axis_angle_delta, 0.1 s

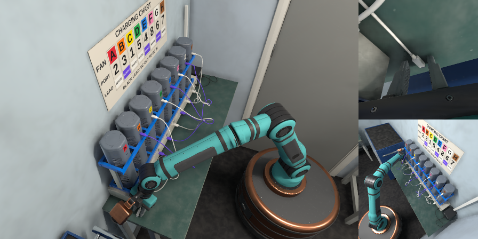R 647 726 796, 10 40 -91, -99 9 -7, 31. Camera 308 947 1833, 33 -57 -75, -87 -50 0

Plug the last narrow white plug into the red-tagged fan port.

position: 0.0 0.0 0.0; gripper: 2.7
